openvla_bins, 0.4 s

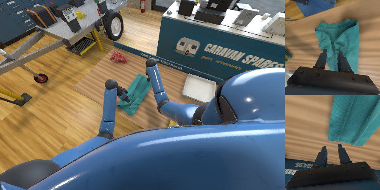R 88 -174 886, 12 21 97, -99 -6 14, 36. L -125 35 775, 30 43 85, -60 -60 52, 36. Base. Head -18 62. Camera 808, 0 -47 -88

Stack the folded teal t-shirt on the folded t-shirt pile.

128 128 128 128 128 128 99 128 128 128 128 128 128 97 158 177 91 128 128
